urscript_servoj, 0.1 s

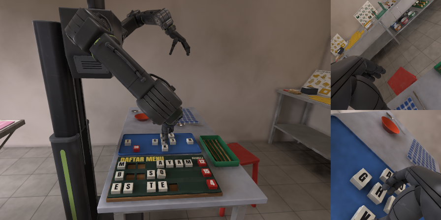R joints 50 34 -98 102 64 -35 -24, 340 -6 59, -1 0 -100, -2 100 0, 52, tips 13 7 105, 20 71 105, 6 71 105, -9 34 55, -18 33 49. L joints 147 60 -127 135 83 -69 73, 429 202 470, 0 0 -100, -100 0 0, 81, tips 13 10 103, 18 -89 104, 3 -90 105, -11 -90 102, -24 -88 86. Torso joints 831. Base. Camera 241 -796 482, 11 94 -32, 99 -11 3
servoj([0.8719, 0.5970, -1.7056, 1.7748, 1.1232, -0.6052, -0.4121]) # right
rq_move(92) # right
set_thumb([0.013, 0.007, 0.105]) # right
set_index([0.020, 0.071, 0.105]) # right
set_middle([0.006, 0.071, 0.105]) # right
set_ring([-0.009, 0.034, 0.055]) # right
set_little([-0.018, 0.033, 0.049]) # right
servoj([2.5710, 1.0456, -2.2220, 2.3508, 1.4543, -1.2076, 1.2696]) # left
rq_move(0) # left
set_thumb([0.013, 0.010, 0.103]) # left
set_index([0.018, -0.089, 0.104]) # left
set_middle([0.003, -0.090, 0.105]) # left
set_ring([-0.011, -0.090, 0.102]) # left
set_little([-0.024, -0.088, 0.086]) # left
set_torso([0.831])
set_base([0.000, 0.000, 0.0000])

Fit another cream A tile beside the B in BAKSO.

servoj([0.8415, 0.4055, -1.6816, 1.6625, 1.0249, -0.6493, -0.3076]) # right
rq_move(91) # right
set_thumb([0.013, 0.006, 0.105]) # right
servoj([2.5713, 1.0468, -2.2220, 2.3510, 1.4546, -1.2072, 1.2690]) # left
set_base([0.000, 0.000, 0.0001])
